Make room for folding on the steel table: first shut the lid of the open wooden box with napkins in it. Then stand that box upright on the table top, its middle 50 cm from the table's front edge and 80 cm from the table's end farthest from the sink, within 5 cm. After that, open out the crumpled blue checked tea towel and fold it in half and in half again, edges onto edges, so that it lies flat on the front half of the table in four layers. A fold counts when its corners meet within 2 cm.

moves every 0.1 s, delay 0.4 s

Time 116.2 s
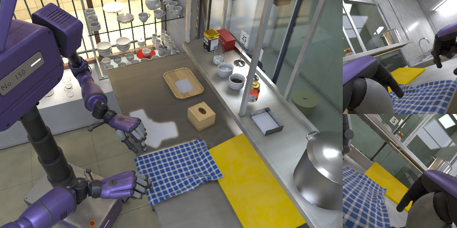C546 R466845439561579509576439521028t526544717i527620719m511577630r483570616l463569604e324757338 L449845507549575456426563524029t526457717i529380720m509423630r482430616l463432604e324813655

R498509500 L497510500i501500500
Li501500500m499500500
R500499501 Li501499500
hold
Lm499500500
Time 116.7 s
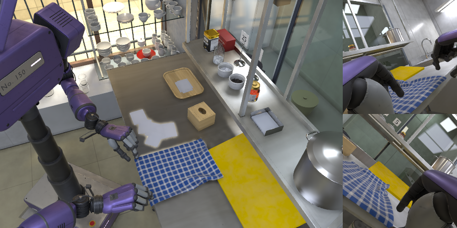C546 R466858434562577512574437524028t526544717i527620719m511577630r483570616l463569604e320764340 L441857504551573455426564519029t526457717i531380719m508423630r482430616l463432604e310813647

hold
L499501501i500500501
R499498500
Li501500500m499500500
Lm499500500
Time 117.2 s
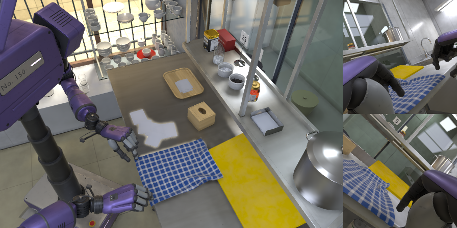C546 R466859434562577511574437523028t526544717i527620719m511577630r483570616l463569604e320764341 L441858504551573455425564520029t526457717i533380719m506423630r482430616l463432604e311813647

hold
L499500501m499500500
R501503502 L502504503
R505511505 L506511505
R506516507 L507516506
R505516506 L505517505m499500500
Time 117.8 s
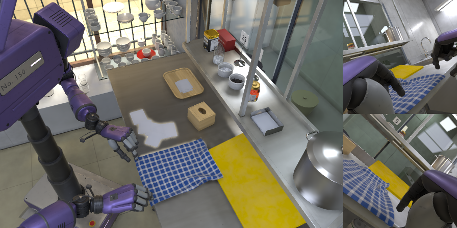C546 R466858434562577511574437523028t526544717i527620719m511577630r483570616l463569604e320764340 L441859504551573455425564520029t526457717i534380719m505424630r482430616l463432604e311813647

R501513503e510510512 L502515504500500500500i501500500
R499511502 L499513502
R499508502 L499509501m499500500
hold
R496501500 L497501500i498500500m501500500
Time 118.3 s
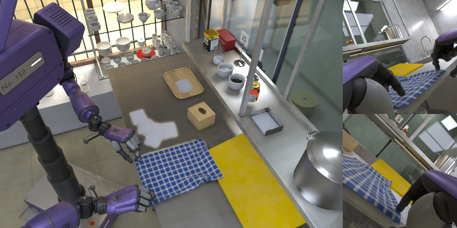C546 R469866436562577511574437524028t526544717i527620719m511577630r483570616l463569604e323769345 L444866507550573454425564520029t526457717i535380720m505424630r482430616l463432604e312814647

R494501499 L494500499i497500500m502500501
R494500499 L494500499i496500500m503500501
Ri500497500 Li496501500
R498497501 L499497501m502500500
R499493501 L499493501i498501500m502500500
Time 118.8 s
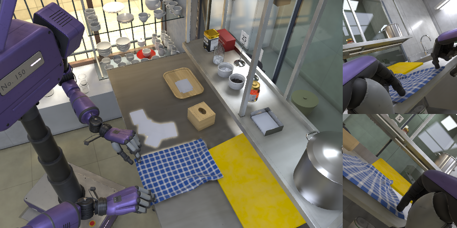C546 R468868436563577511574437523029t526544717i526622720m511577630r483570616l463569604e322771346 L444869506550574455425563520029t526457717i535379720m505424629r482430616l463432604e311814645

R500489501 L498489500i498501500
R500486501 L497488499
R501487502i499500500 L497489497
R503490502e511495502 L497492495i499501500
R503493501 L497494495
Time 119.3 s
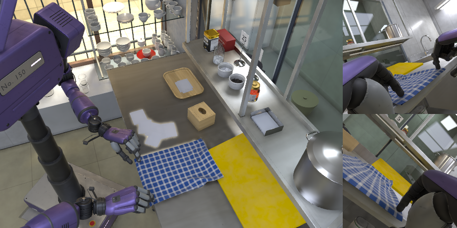C546 R468866435563577511574437523028t526544717i527620720m511576629r483570616l463569604e321770344 L443866506550574455425563520029t526457717i530379720m509424630r482430616l463432604e310814646

R501496501
hold
L498500501
hold
R501502502 L501503501
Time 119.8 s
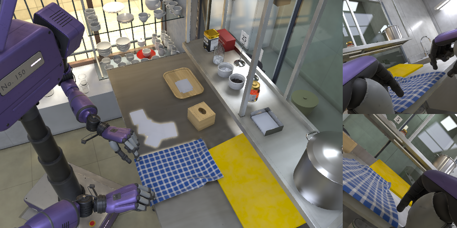C546 R469862436562578511574437523028t526544717i526620720m511576629r483570616l463569604e323767343 L442862504550574455425563520029t526457717i529379720m509424630r482430616l463432604e310814645

R504507503 L504508502e518507497
R506509504 L507510503e519507497
R508507505i501500500m499500501 L509509504
R509503505 L509505504
R509501504 L509502505
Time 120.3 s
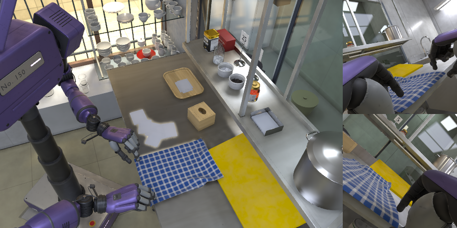C546 R470863436562577511574437523028t526544717i526620720m511576629r483570616l463569604e323767344 L443863504550574455425563520029t526457717i529379720m509424630r482430616l463432604e310814645

R510500505 L509501505
R510500504i499499500 L509501505i498501499
R506498503i499498499 L506500503t501499500i499501499
R500496501t501504500i500494499m500500497r500500498l500500499 L500499500t501495500i500505499m500499498r500500498l500500498
R496496500t500504501i499495500m501500500r500500501l500500501 L497498499t500496500i500503500m500499500r501500500l501500500
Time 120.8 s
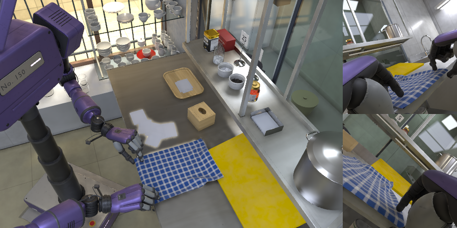C546 R475866439562577511574437524028t526544717i527620720m511576630r483570616l463569604e327770348 L448866506550574455425564520029t526457717i529379720m509424630r482430616l463432604e314815646

R496497499t500502500i499498500m500500499r500500499l501500500e506498502 L496497498t500496500r500500501
R497497500t500506499i500494499m500500497r500501496l501500497e506499503 Lt499497500i499502500r500500501l501500501
R498497500t500508498i501491498m500499494r500500495l501501495 L498498499t500497500i500503500m499500501
R496497500t501508498m500500494r500500495 L497498498t500497500i500509500m499500501
R496496499t500503500i500498500m500500494r500500495l501501496 L497498498t500497500i500509500m500500501
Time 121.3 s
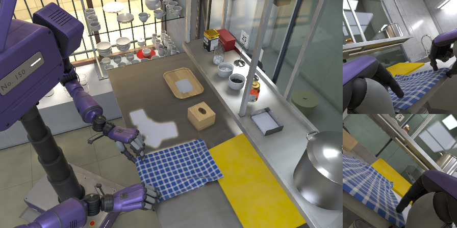C546 R476866439562578511574437523023t526547718i527616719m511576629r483570615l462569604e328770349 L450866506550574455425563520024t527453717i529382719m509424628r483430615l463432603e316816646

R497497499m500500495r500501495l500501496 L497497498t500497500i500510500
R497498500t500500501i499500500m500501496l500501496 Lt500496500i499505500
R497497500t500503500i500497500m500501497r499502497l500501497 L497498499t500492500i499505500
R496497500t499501501i499501501m499500511r500499509l501498509 L497497498t500496500i499505500m501500500
R497497500t499508501i500493502 L497497498t500497500i500505500
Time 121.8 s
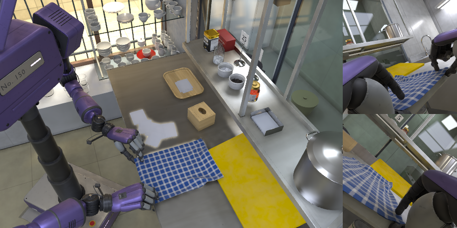C546 R475864438562577511574437523012t527554717i528608718m511576620r483571608l463570597e328769348 L449864505550574455425563520014t526448717i529391720m509424630r483430616l463432604e316816645

R497497500t500501500i500501500m499500510r500499508l501498507 L498498498t499497500i499505500
R497496500t501507498i501494498m500501498r500501498l500501498 L498498499t500497500i500505500
R496496500t500504500i500494500m500500501r500500501l500500501 L497498499t500496500i500505500
R496497500t500502501i500499501l500500501 L497498499t500496500i500506500
R497497500i500499501 L497498498t500496500i500506500
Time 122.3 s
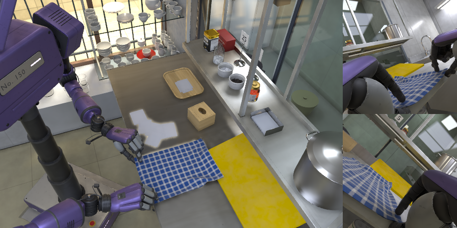C546 R474864438562577511574437523006t526558718i527606720m511576629r483570614l463568604e327769347 L449863504550574455425563520005t527442717i529397720m510424630r483430616l463432604e316816645

R498498500t500503500i501495500 Lt500496500i501506500
Rt500505500i500496500 Lt500496500i501507499
Rt500505500i500495500 Lt500496500i501506499
Rt499504500i500495500 Lt500495500
Rt500505500 Lt500494500i500502500
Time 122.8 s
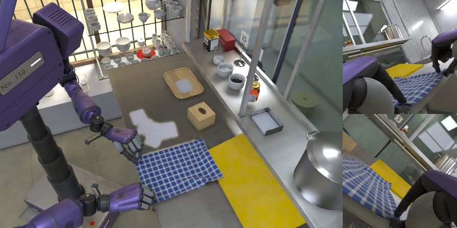C546 R473862437562577511574437523000t526562718i528601720m511576630r483570616l463568604e326768346 L448862503550574455425563520000t526435717i529406720m510424630r483430616l463432604e315816644

Ri501494500 Lt500495499i501505499
Rt500506500i501493499 Lt501490497i502511497m500500497r500499497l500500497
Rt500507499i501492498 Lt501486495i503516495m501501494r500500495l501500495
Rt500505498i501494498 Lr500500495l501499495
Rt501510497i502489497m500500497r500501498l501500498 Li502516495m500500494r500500495l501499496
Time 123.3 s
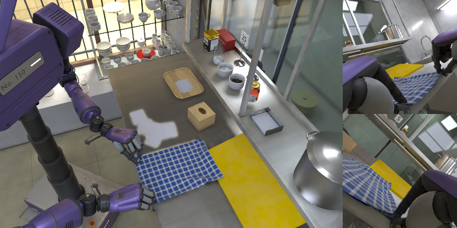C546 R473862437562577511574437523000t526567718i528595721m511576630r483570616l463568604e326768346 L448862503550574455425563520000t526434719i529407721m510424630r483430616l463432604e315816644

Rm500500495r500500495l501501496 Lm500500494r500499495l501499496
Ri502488496m500499494r500500495l501501495 Lm500500494r500499495l501499496
Rt501512496i502488496m500500494r499500495l501501496 Lm500500495r500499495l501499496
Rt501514496i502488496m500500494r499500495l500501496 Lm500500495r499499495l500499496
Ri502488496m500500494r500501495l500501496 Lm500500495r499499495l500499496
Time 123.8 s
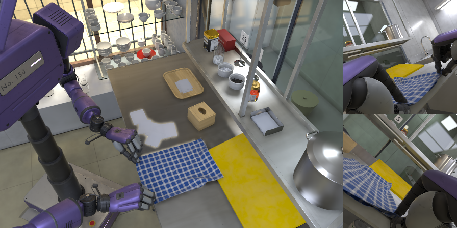C546 R473862437562577511574437523000t526568719i529594721m511576629r483570615l463569603e326768346 L448862503550574455425563520000t527435718i529409720m511424622r483429609l463431598e315816644

Rt501517495i502488496m500500495r500501495l500501496 Lm500499495r499499495l500499496
R500493501t501518495i502487496m501500495r500501495l501501496 L500493501r500498497l500499497
R502484502i502486496m501501495r500501495l501501496e510491499 L502484502m500498498r500498498l500498498e524504505
R503475502m500501495l500501496e513484497 L503476502m500497498r499497498
R504470502499499501500m500501496r499502497l500501497 L503471501501500501500
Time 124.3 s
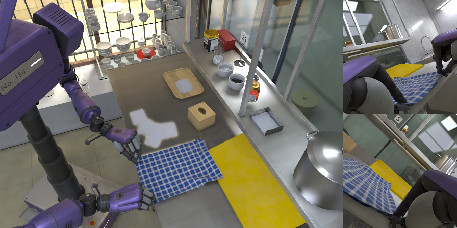C546 R473862437563577511574437523000t527565719i529591720m511576618r483571606l462571595e326768346 L448862503550574455425563520000t527435718i529409720m511424613r483428601l462429591e315816644

R504466500499498502500m500502497r499502498l500501498 L503468499502498501500m500499499r499498499
R504463499499498503500m500502498r499502498e515470491 L502466497504497501500
R502461498499497504500r500502498e517461489 L500463494506496501500
R501459496499496506500r500503498e517454488 L500461493507495502500
R501457494498495507500e517449489 L499460490508493502500
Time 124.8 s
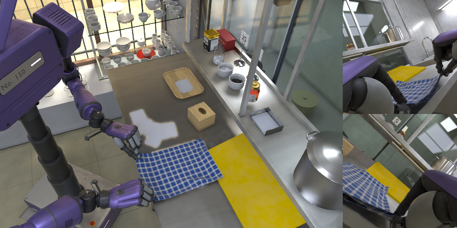C546 R475850438562578511574438524000t527567719i529593721m511578611r483573600l462573590e328759342 L450850504550575456424562519000t527435718i529409720m511421610r482425598l462427589e322816648

R501457493498494507500e514450490 L498460488509493502500e528520449
R500458492498495508500e510453492 L498460487510493503500e544519447
R500458492498495508500e509454494 L499460488510493503500e559516446
R501457495498494508500e511451497 L499460488510493503500e566512442
R500458494498495508500e514448500 L499461489510493504500e562508435
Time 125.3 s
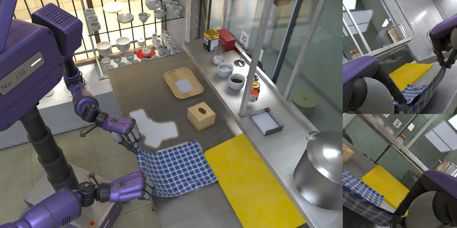C546 R475831436555583512578444530000t527567719i529593721m511579610r483575598l462573589e332741335 L451832501551581470420557519000t527435718i529409720m511421610r482425598l462427589e328821639

R500462494499496506500 L499466490508494504500e552504437
R500470496499497505500 L499473492507495504500e548499449
R499482498 L499484495e538497466
R500491500499499502500 L500492498502499501500e522497481
L500498500501500501500
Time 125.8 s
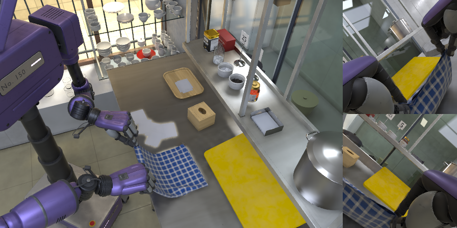C546 R475808431542590514581457539000t527567719i529593721m511579610r483575598l462573589e334710330 L450810496550586493415550516000t527435718i529409720m511421609r482425598l462427589e355828608

hold
hold
hold
R498500501
R498501502
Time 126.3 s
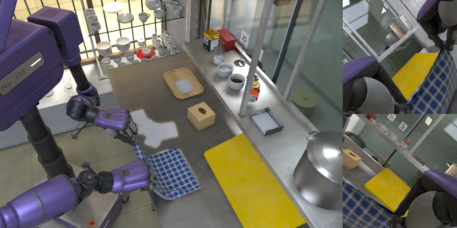C546 R475804431538591514582460541000t527567719i529593721m511579610r483575598l462573589e336700331 L450806495548588498413547516000t527435718i529409720m511421609r482425598l462427589e363827600

hold
hold
hold
hold
hold
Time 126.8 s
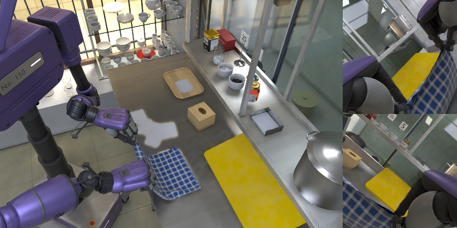C546 R475805431538591514582460541000t527567719i529593721m511579610r483575598l462573589e336701331 L450806495548588498413547516000t527435718i529409720m511421609r482425598l462427589e363827601

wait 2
R505493503500500499500 L506493503
R513485507501501498500 L514485507500499499500
R522478511501501498500 L523477510500498500500
R528474513501501497500 L528473512500498500500e531494483
R530471513501502497500 L530470513500498500500e535492483
R529471513501502496500 L530469514500498499500e534492484
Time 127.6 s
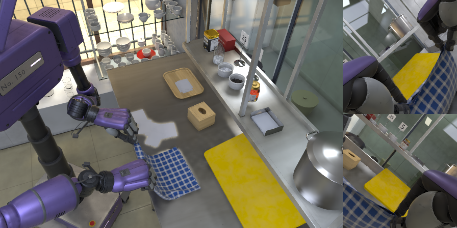C546 R477803432539591514581459541000t527567719i529593721m511579610r483575598l462573589e337701331 L452804495548588499414548516000t527435718i529409720m511421609r482425598l462427589e363827600

R529469514501502495500 L530469513501498498500e533491483
R529470514501502495500 L530469513501497498500e534490484
R530470514501502496500 L530469513500497498500e534488485
R530470513501502496500 L530470513500497498500e534487487
R530470514501502495500 L531470514
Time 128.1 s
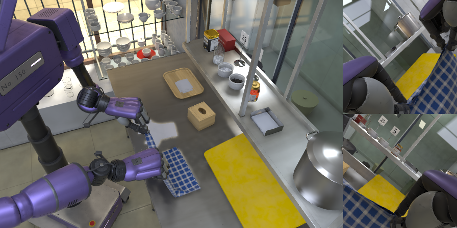C546 R494787439544588515580454538000t527567719i529593721m511579610r483575598l462573589e348695339 L470788503547588501413547513000t527435718i529409720m511421609r482425598l462427589e380824592

R530471514501502495500 L531470514500498498500
R529473513501502495500 L530472513500497498500
R528475513502502495500 L529475513501497497500
R525479512 L525479512
R521483510501501496500 L521482510
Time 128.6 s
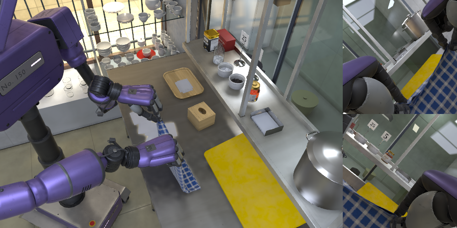C546 R512772446549586516579449534000t527567719i529593721m511579610r483575598l462573589e359689348 L487773510547588502412547510000t527435718i529409720m511421609r482425598l462427589e396817585

R519484510501501495500e518513517 L519485510500498498500e519490502
R518486509e518513518 L519486510
R519486509501502496500e519511520 L520485509500498498500
R520487509e518512520 L521486510
R520487511501501497500e519512522 L521487510500499498500
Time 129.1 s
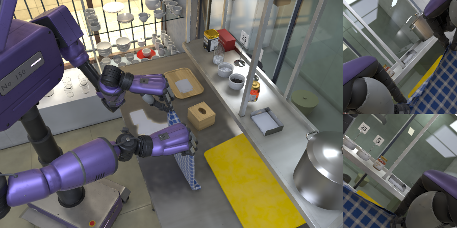C546 R525763452552584517577445532000t527567719i529593721m511579610r483575598l462573589e365687355 L500763516548588505412548509000t527435718i529409720m511421609r482425598l462427589e406812582

R520487509501501497500 L520487510500499498500
R520487510501501496500 L520487510500499498500
R519486509 L520486510500499498500
R517489508500502497500 L518488508500499498500e519487513
R514490508 L514490507e522485521
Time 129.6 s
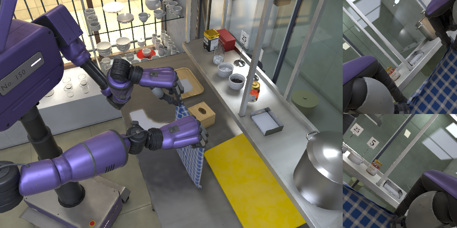C546 R537756457555581517576442530000t527567719i529593721m511579610r483575598l462573589e372686363 L512756521548587506413548507000t527435718i529409720m511421609r482425598l462427589e416806582

R507494505 L507494505e515491516
hold
R497499498501501498500 L498499500
R498498498
hold
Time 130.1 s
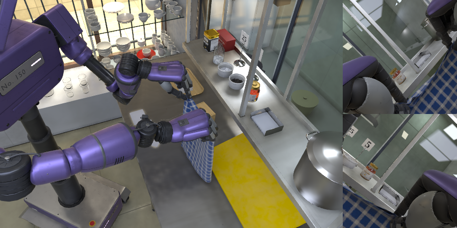C546 R547751462558580517575440529000t527567719i529593721m511579610r483575598l462573589e378685372 L523750525549587507413549505000t527435718i529409720m511421609r482425598l462427589e425800587

hold
hold
hold
hold
L498498501
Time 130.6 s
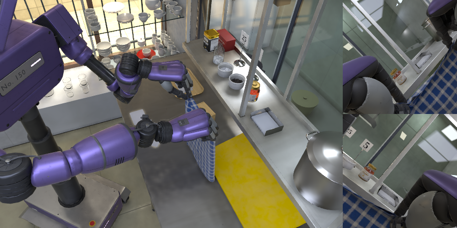C546 R547750462559579517574439528000t527567719i529593721m511579610r483575598l462573589e378688372 L523750525550586507413549505000t527435718i529409720m511421609r482425598l462427589e426799589

hold
hold
hold
hold
hold
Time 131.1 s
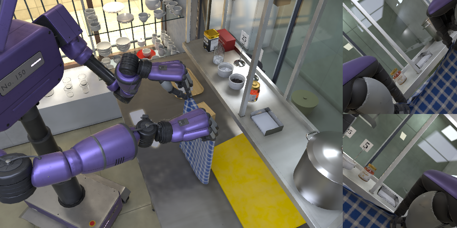C546 R547750462559579517574439528000t527567719i529593721m511579610r483575598l462573589e378688372 L523750525550586507413550505000t527435718i529409720m511421609r482425598l462427589e426799589

hold
hold
hold
hold
hold
